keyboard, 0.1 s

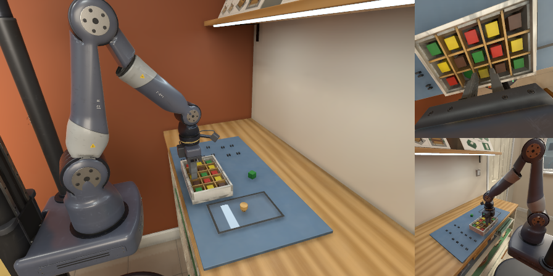R -74 451 687, 0 100 0, 27 0 -96, 27. Base. Camera 509, -2 42 91, 100 5 0

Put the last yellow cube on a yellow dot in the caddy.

> z4
